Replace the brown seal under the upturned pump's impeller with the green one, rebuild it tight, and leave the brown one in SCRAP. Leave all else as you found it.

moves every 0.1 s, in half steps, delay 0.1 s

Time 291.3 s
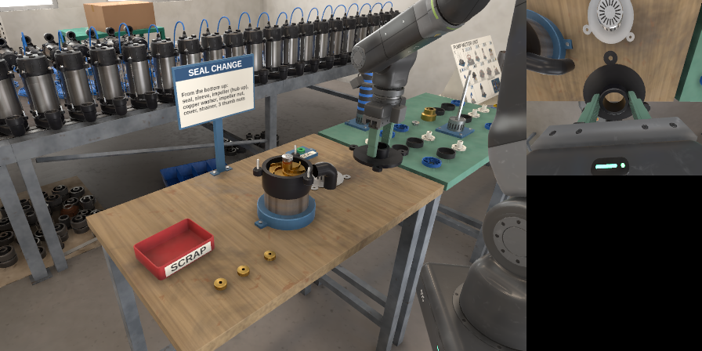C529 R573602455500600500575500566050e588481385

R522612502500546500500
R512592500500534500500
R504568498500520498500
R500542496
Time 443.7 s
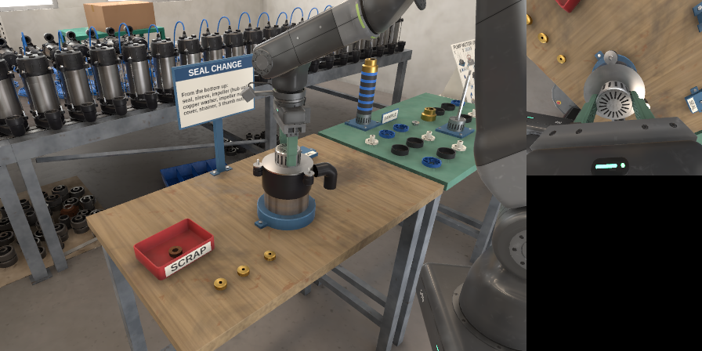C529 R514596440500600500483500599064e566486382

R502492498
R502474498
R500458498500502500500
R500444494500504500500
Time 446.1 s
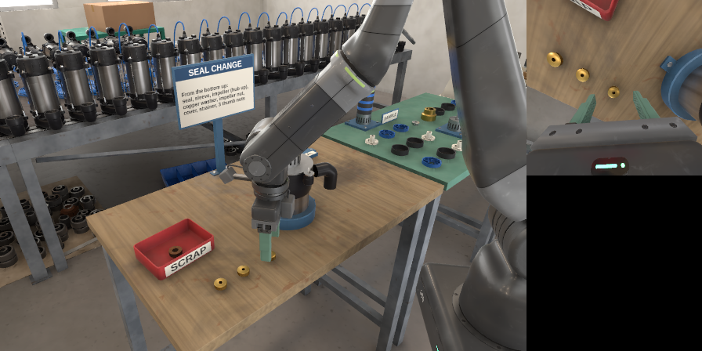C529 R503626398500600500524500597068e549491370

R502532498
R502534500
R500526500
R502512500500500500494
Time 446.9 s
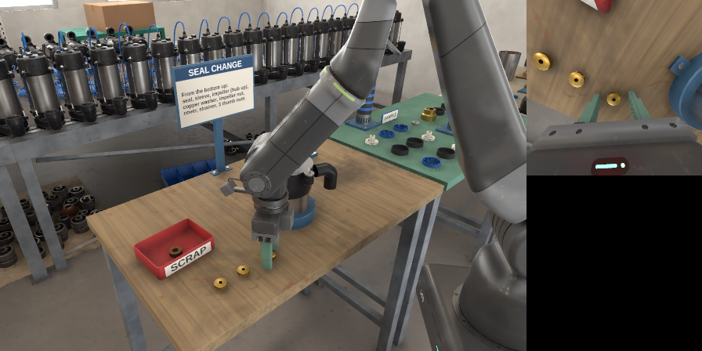C529 R503633398500600500525500597050e543495371

hold
R502498498500500502494
hold
hold
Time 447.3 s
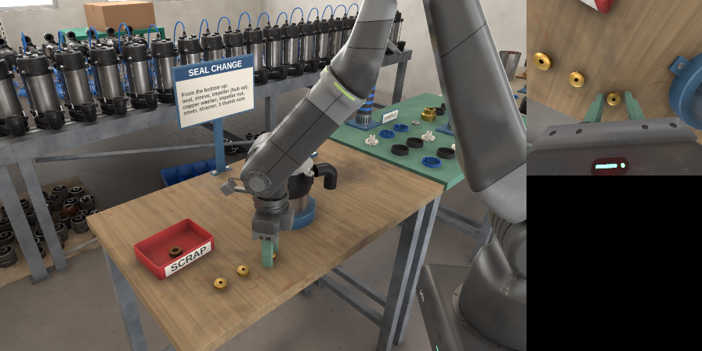C529 R503633398500600500525500597038e543495371

R500500500500500500462
hold
hold
hold
R502496500500498500500
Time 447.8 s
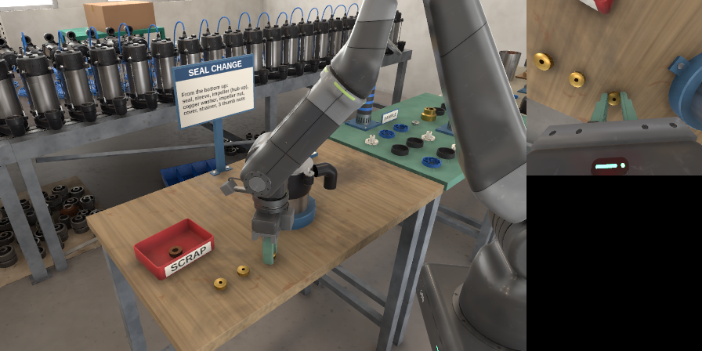C529 R503633398500600500525500597022e543495371

R502480500500496500500
R500458500500488500500
R494434506500454500500
R486416516500416500500
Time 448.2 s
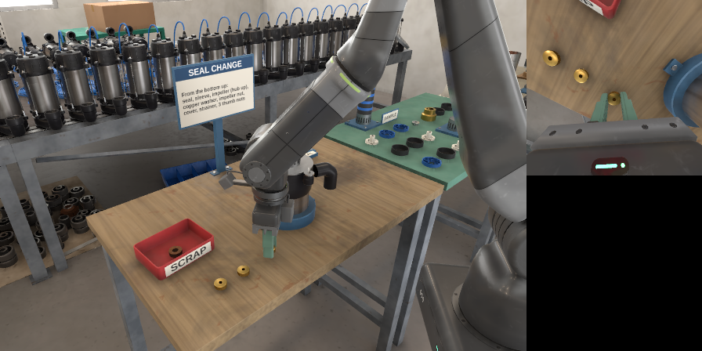C529 R503627398500600500517500599022e547493370

R478410528500394500500
R475412536500390500500
R479418548500388500500
R483424556500388500500
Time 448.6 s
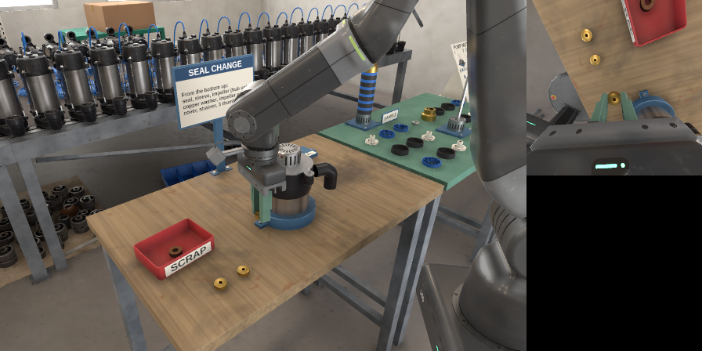C529 R498608405500600500444500583022e556487370

R489430566502388500500
R495436574502388500500
R501446582500388500500
R505456584500390500500
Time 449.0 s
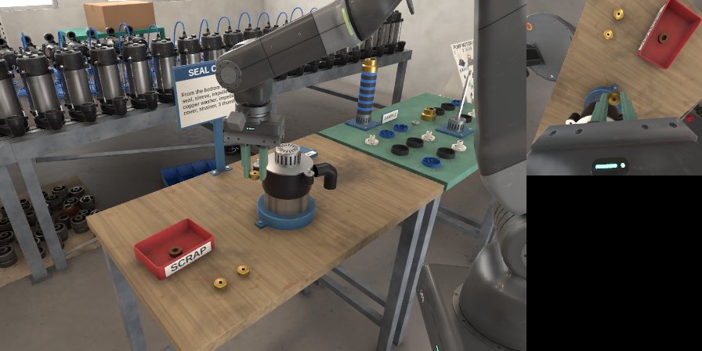C529 R496594420500600500401500514022e560486373

R507474580500400500500
R509490568502414500500
R507508542502440500500
R504516518500466502500
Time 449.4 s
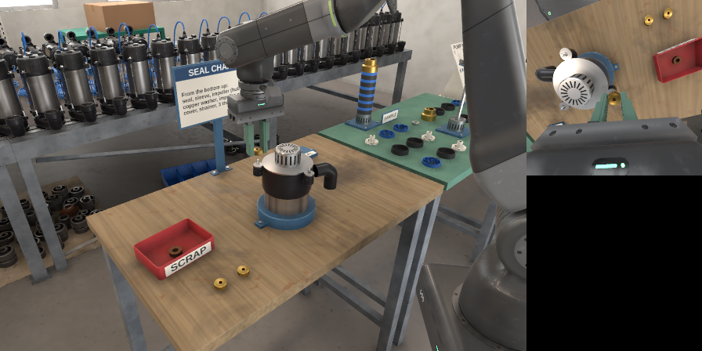C529 R497590436500600500414500448022e559488381

R502512504500486500500
R502504498500496500500
hold
hold
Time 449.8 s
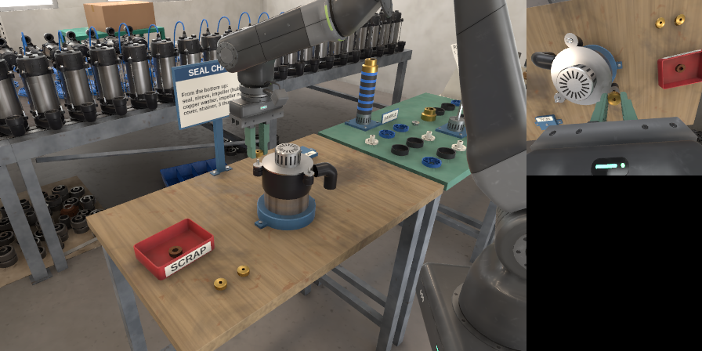C529 R497592437500600500420500440022e558489382

R502500498
R502504500
R502508500
R502508500
R502508500
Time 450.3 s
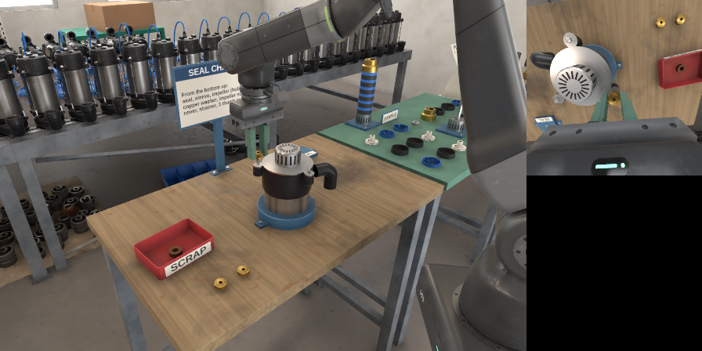C529 R497593437500600500420500440022e557490383

R502510498
R502510498
R502508498
R502504498
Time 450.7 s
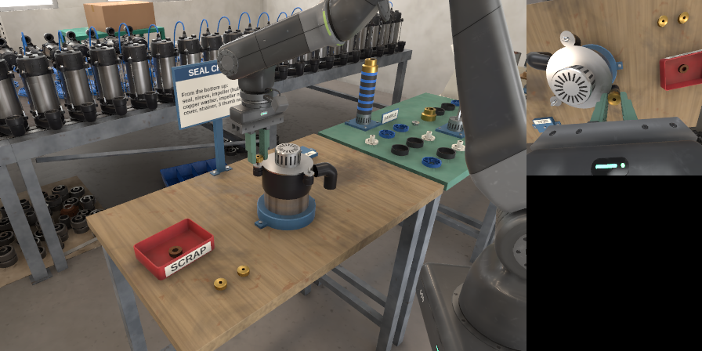C529 R497596437500600500420500440022e556490383

hold
hold
R502500498502546500500
R502500498500594500500
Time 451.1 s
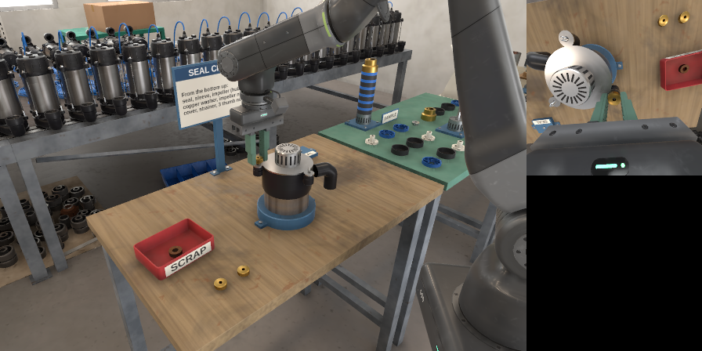C529 R497596437500600500418500443022e556490383

R504500498500614500500
R504500498500614500500
R504500498500614500500
R504500496500614500500
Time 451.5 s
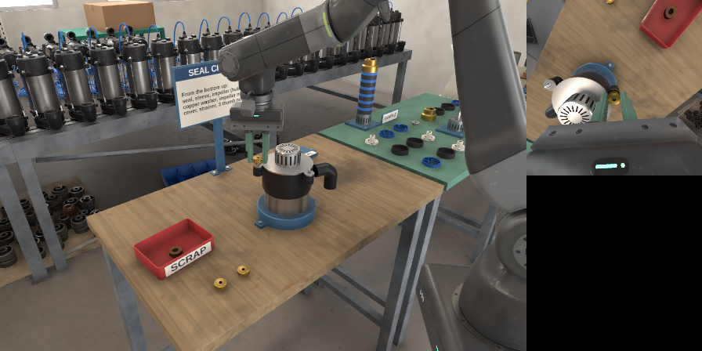C529 R497596437500600500402500521022e556490383

R504500496500614500500
R504500496500616500500
R502500496500616500500
R502500494500614500500
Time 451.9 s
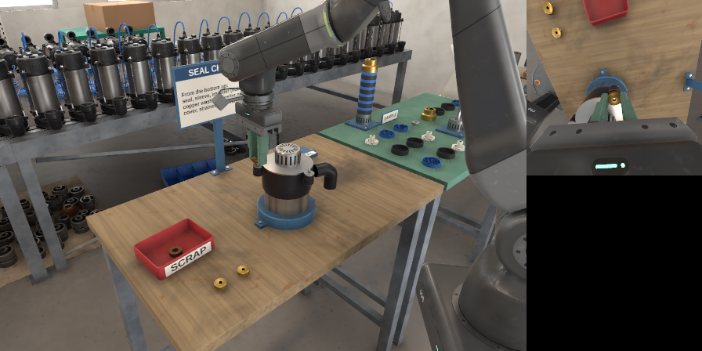C529 R497596437500600500452500588022e557490383

R502500494500614500500
R502500494500614500500
R502500494500614500500
R500500494500614500500
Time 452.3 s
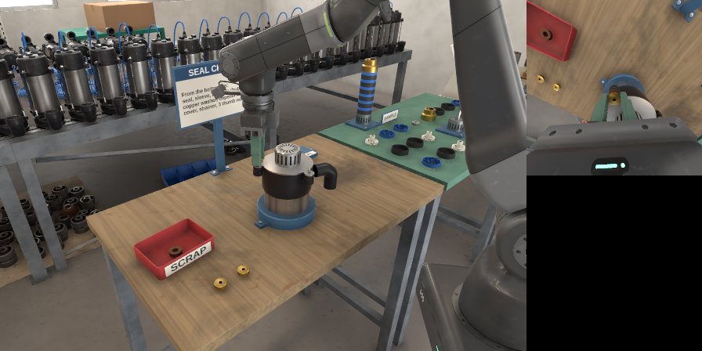C529 R497596437500600500533500594022e557490383

R500500496500614500500
R500500496500614500500
R500500496500616500500
R500500496500616500500
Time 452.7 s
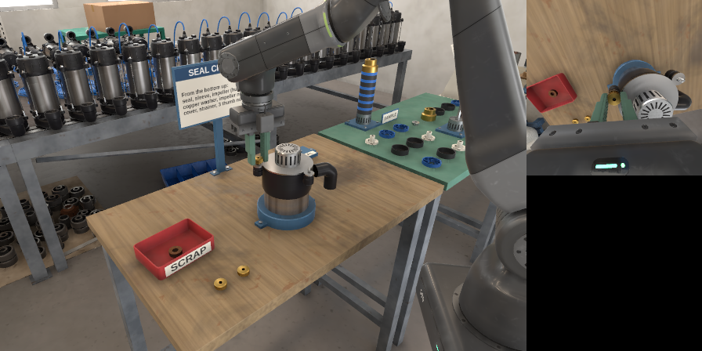C529 R497596437500600500593500538022e556490383

R498500496500614500500
R498500496500614500500
R498500498500614502500
R498500498500614502500
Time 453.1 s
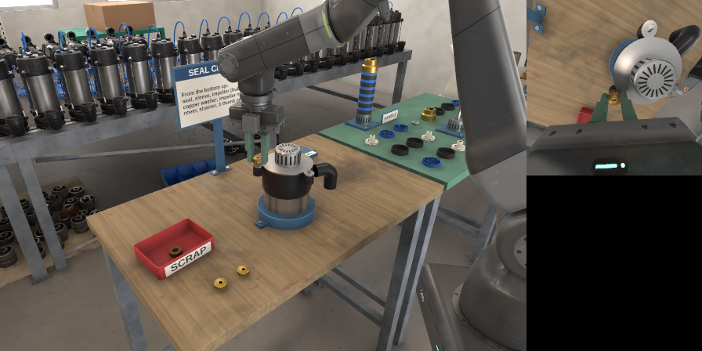C529 R497596437500600500590500455022e556490383

R500500498500614500500
R500500498500614500500
R500500500500614502500
R500500500500606502500
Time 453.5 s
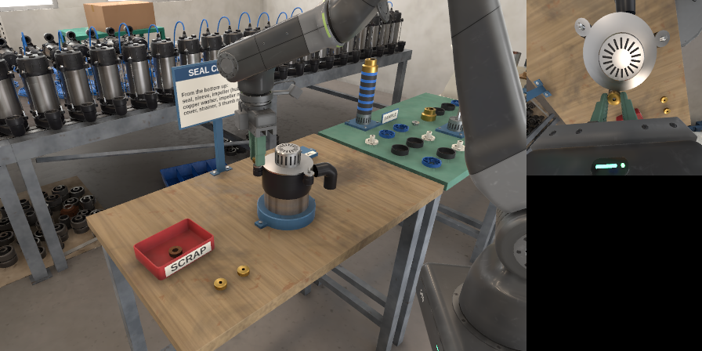C529 R497596437500600500526500404022e556491383

R500500500500568500500
R500500498500526500500
hold
hold
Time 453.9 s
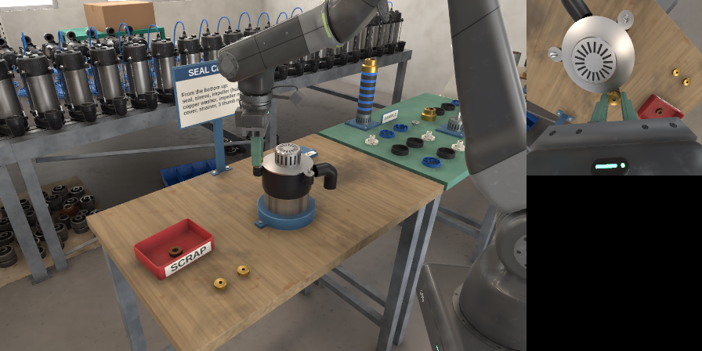C529 R497596437500600500486500401022e556491383

R500500498500500500511
hold
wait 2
R502498500500492500500
R502498500500452500500
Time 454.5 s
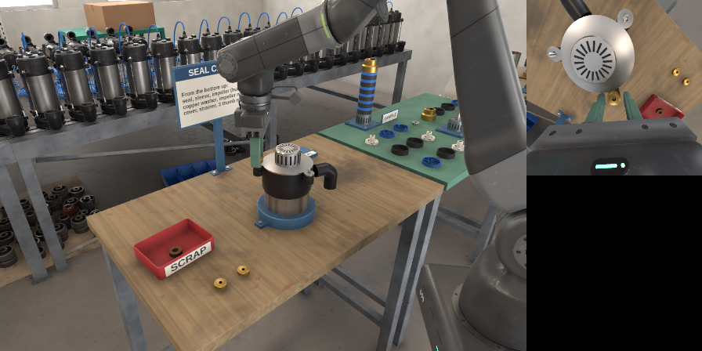C529 R497597437500600500486500401033e556491384

R502498498500410502500
R502498498500390502500
R502498498502386500500
R502498498502386500500
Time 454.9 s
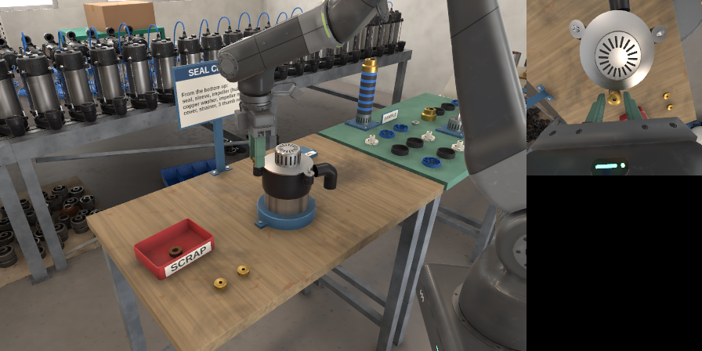C529 R497596437500600500539500408033e556491384

R502498498500386500500
R504498498500386500500
R502498498500386500500
R502498498500386500500
